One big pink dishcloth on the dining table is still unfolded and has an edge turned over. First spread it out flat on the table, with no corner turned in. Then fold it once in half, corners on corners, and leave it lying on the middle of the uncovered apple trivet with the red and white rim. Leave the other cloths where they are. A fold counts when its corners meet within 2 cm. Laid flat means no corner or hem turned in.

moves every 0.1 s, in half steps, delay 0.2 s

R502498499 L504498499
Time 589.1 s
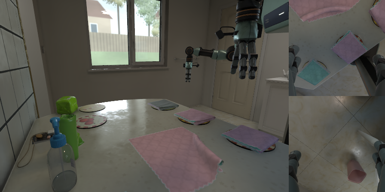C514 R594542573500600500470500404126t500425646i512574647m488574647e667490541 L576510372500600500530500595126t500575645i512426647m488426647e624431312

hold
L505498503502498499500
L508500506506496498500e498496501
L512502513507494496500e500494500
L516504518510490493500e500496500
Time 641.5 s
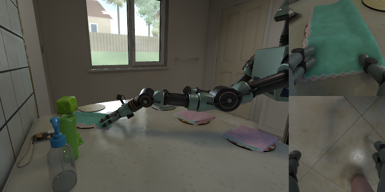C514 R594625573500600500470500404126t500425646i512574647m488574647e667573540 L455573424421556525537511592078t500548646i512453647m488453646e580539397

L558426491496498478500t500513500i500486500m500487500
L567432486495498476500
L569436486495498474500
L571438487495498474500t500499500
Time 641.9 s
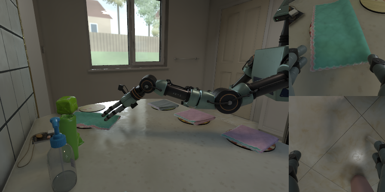C514 R594625573500600500470500404126t500425646i512574647m488574647e667573540 L465560423430568522537509592115t500568646i512436647m488435647e581541396

L571440487495498476500
L571440487495498476500
L569440486495498476500
L543462491495498485500
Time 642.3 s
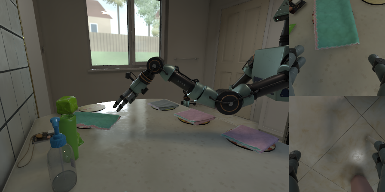C514 R594625573500600500470500404126t500425646i512574647m488574647e667573540 L480548420442580518537506593115t500566646i512434647m488434647e581540395

hold
L504498499
hold
hold
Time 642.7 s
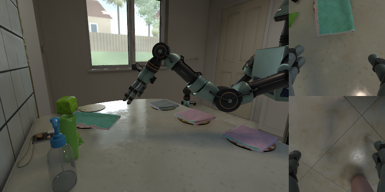C514 R594625573500600500470500404126t500425646i512574647m488574647e667573540 L487542418449585515536505593115t500566646i512434647m488434647e580538396

hold
hold
hold
hold
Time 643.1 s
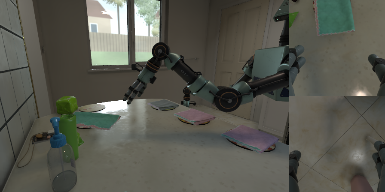C514 R594625573500600500470500404126t500425646i512574647m488574647e667573540 L487542418450585515536505593115t500566646i512434647m488434647e580538396

hold
hold
L502498499
hold
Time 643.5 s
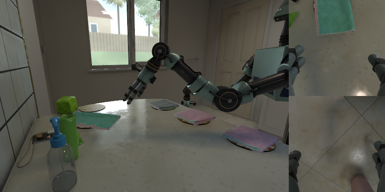C514 R594625573500600500470500404126t500425646i512574647m488574647e667573540 L487542418450585515536505593115t500566646i512434647m488434647e580538396

done
